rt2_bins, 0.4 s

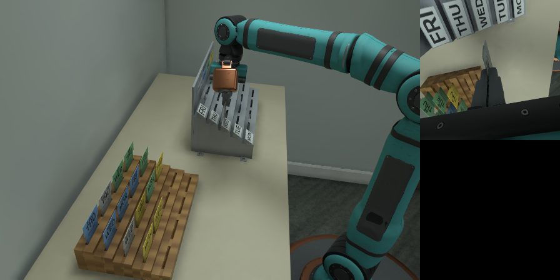R 495 -285 247, 1 13 -99, -100 6 0, 0. Base. Camera 473 739 812, 5 -82 -58, -99 -9 4

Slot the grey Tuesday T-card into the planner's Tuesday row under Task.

0 101 58 119 128 128 128 254 128 128 128
